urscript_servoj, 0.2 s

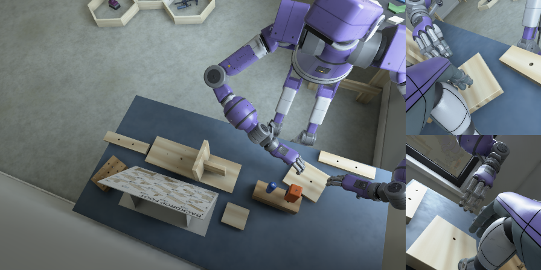R joints 81 48 -86 107 106 -14 -51, 439 14 87, 14 47 -87, 23 84 49, 44, tips 15 17 125, 21 76 126, 4 76 125, -12 77 122. L joints 73 52 -51 87 101 -83 -82, 465 224 91, 3 -1 -100, 26 96 0, 96, tips 15 12 123, 21 -106 124, 4 -107 126, -13 -107 121. Torso joints 424. Base. Camera 874 -141 1194, -35 -22 -91, -37 92 -8
servoj([1.4072, 0.8295, -1.5079, 1.8741, 1.8545, -0.2492, -0.8926]) # right
rq_move(139) # right
set_thumb([0.015, 0.017, 0.125]) # right
set_index([0.021, 0.076, 0.126]) # right
set_middle([0.004, 0.076, 0.125]) # right
set_ring([-0.012, 0.077, 0.122]) # right
servoj([1.2704, 0.9114, -0.8850, 1.5242, 1.7657, -1.4447, -1.4325]) # left
rq_move(0) # left
set_thumb([0.015, 0.012, 0.123]) # left
set_index([0.021, -0.106, 0.124]) # left
set_middle([0.004, -0.107, 0.126]) # left
set_ring([-0.013, -0.107, 0.121]) # left
set_torso([0.424])
set_base([0.000, 0.000, 0.0000])

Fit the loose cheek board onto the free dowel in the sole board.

servoj([1.3243, 0.8025, -1.4531, 1.8303, 1.8955, -0.2612, -0.9869]) # right
rq_move(137) # right
set_middle([0.004, 0.076, 0.126]) # right
servoj([1.2969, 0.8282, -0.9059, 1.3307, 1.7399, -1.4838, -1.5378]) # left
set_thumb([0.015, 0.011, 0.123]) # left
set_index([0.021, -0.105, 0.124]) # left
set_ring([-0.013, -0.106, 0.122]) # left
